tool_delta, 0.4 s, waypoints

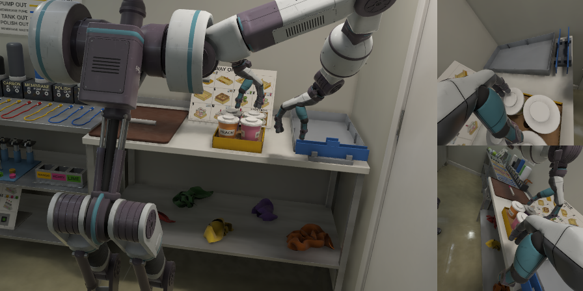R 311 509 1540, 0 100 -1, -74 0 68, 82, tips 21 7 153, 30 109 155, 6 109 155. L 161 474 1776, -10 99 -6, -78 -11 -61, 99, tips 21 2 153, 30 -118 155, 5 -118 155. Base. Camera 1452, 2 35 93, 100 -6 0

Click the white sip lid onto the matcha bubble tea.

R500500501500500500501t500500500i500500500m500500500 L500514523494500500501t500500500i500500500m500500500 B500500500
